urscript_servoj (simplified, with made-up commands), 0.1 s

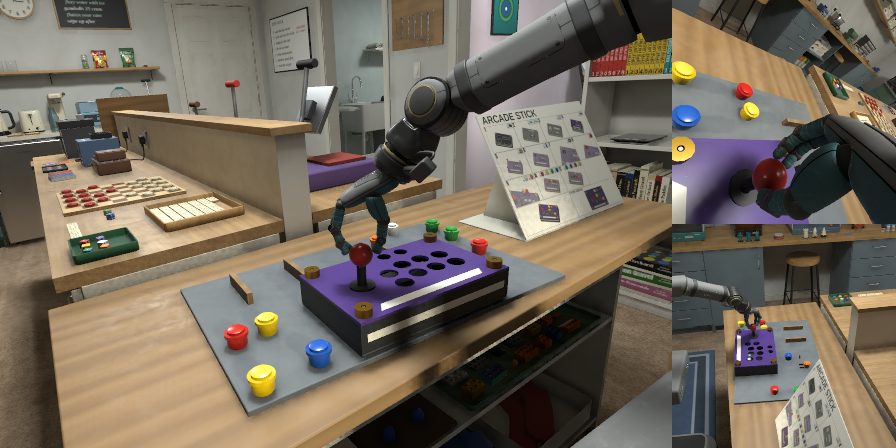R joints 24 13 44 106 11 31 -34, 487 180 130, -1 -1 -100, 74 68 -1, 32, tips 12 17 104, 20 62 105, 5 62 105. Torso joints 447. Base. Camera 1 497 358, 82 -47 -31, -51 -86 -6
servoj([0.4190, 0.2325, 0.7667, 1.8549, 0.1952, 0.5472, -0.5929])
rq_move(154)
set_thumb([0.012, 0.017, 0.104])
set_index([0.020, 0.062, 0.105])
set_middle([0.005, 0.062, 0.105])
set_torso([0.447])
set_base([0.000, 0.000, 0.0000])

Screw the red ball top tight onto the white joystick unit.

servoj([0.5541, 0.4593, 0.9196, 1.6720, 0.2392, 0.8122, -1.1201])
set_index([0.020, 0.061, 0.105])
